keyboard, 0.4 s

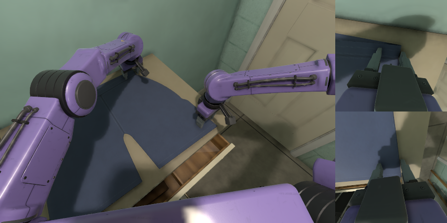R 149 567 316, -1 100 0, 76 1 65, 52. L -178 562 571, -20 94 28, 81 0 59, 52. Base. Head -8 58. Camera 1401, 0 85 53, 100 0 0

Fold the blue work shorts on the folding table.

R> a4 s3 x20 L> a5 r1 s3 x20
